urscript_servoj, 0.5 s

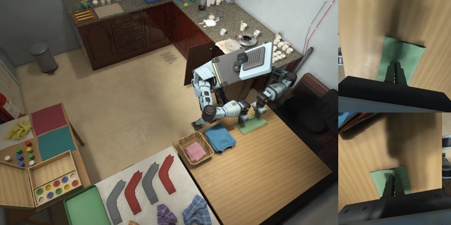R joints 132 32 -97 119 83 -84 -1, 462 -98 810, 17 -1 -99, -99 1 -17, 4. L joints 133 28 -98 117 84 -83 -1, 467 82 809, 18 1 -98, 98 0 18, 4. Torso joints 277. Base. Camera 1038 -1097 2361, -49 27 -83, 45 89 3
servoj([2.2954, 0.5517, -1.6855, 2.0830, 1.4570, -1.4740, -0.0227]) # right
rq_move(246) # right
servoj([2.3164, 0.4941, -1.7113, 2.0434, 1.4622, -1.4572, -0.0152]) # left
rq_move(246) # left
set_torso([0.277])
set_base([0.000, 0.000, 0.0000])

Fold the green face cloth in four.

servoj([2.2694, 0.5548, -1.7019, 2.1184, 1.4131, -1.4585, 0.0157]) # right
rq_move(255) # right
servoj([2.2997, 0.4938, -1.7317, 2.0749, 1.4295, -1.4442, 0.0212]) # left
rq_move(255) # left
